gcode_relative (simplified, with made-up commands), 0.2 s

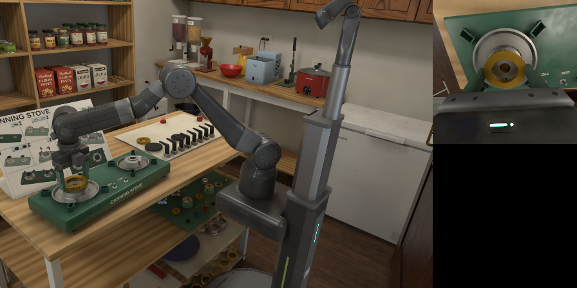R 465 541 113, 0 0 -100, 11 -99 0, 81. Base. Camera -493 1019 732, 55 -72 -42, -78 -63 7

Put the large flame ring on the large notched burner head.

G91 G1 X0.1 Y-0.1 Z-6.0 A0.0 B0.0 C0.0 S71.1
